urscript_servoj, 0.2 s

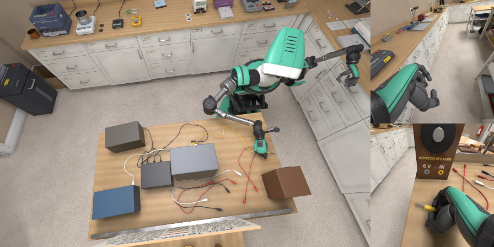R joints 103 56 -80 115 55 -63 95, 621 -116 -2, 17 48 -86, 94 -34 -1, 7, tips 18 30 107, 18 60 108, 6 43 74, -10 40 66, -21 39 60. L joints 146 136 -63 130 107 -102 41, 257 456 148, 26 -39 -88, -82 -57 1, 14, tips 17 -27 106, 17 -68 108, 6 -43 74, -10 -40 66, -21 -39 59. Torso joints 103. Base. Camera 861 -628 1110, -43 0 -90, 11 99 -5
servoj([1.7965, 0.9844, -1.3900, 2.0044, 0.9646, -1.1054, 1.6576]) # right
rq_move(237) # right
set_thumb([0.018, 0.030, 0.107]) # right
set_index([0.018, 0.060, 0.108]) # right
set_middle([0.006, 0.043, 0.074]) # right
set_ring([-0.010, 0.040, 0.066]) # right
set_little([-0.021, 0.039, 0.060]) # right
servoj([2.5485, 2.3703, -1.1037, 2.2773, 1.8589, -1.7820, 0.7135]) # left
rq_move(218) # left
set_thumb([0.017, -0.027, 0.106]) # left
set_index([0.017, -0.068, 0.108]) # left
set_middle([0.006, -0.043, 0.074]) # left
set_ring([-0.010, -0.040, 0.066]) # left
set_little([-0.021, -0.039, 0.059]) # left
set_torso([0.103])
set_base([0.000, 0.000, 0.0000])

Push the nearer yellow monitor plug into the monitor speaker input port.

servoj([1.7961, 0.9850, -1.3894, 2.0043, 0.9649, -1.1042, 1.6582]) # right
rq_move(251) # right
set_thumb([0.018, 0.034, 0.107]) # right
set_index([0.019, 0.055, 0.108]) # right
set_middle([0.006, 0.044, 0.074]) # right
set_ring([-0.010, 0.041, 0.066]) # right
set_little([-0.021, 0.039, 0.059]) # right
set_thumb([0.017, -0.026, 0.107]) # left
set_base([0.000, 0.000, -0.0001])
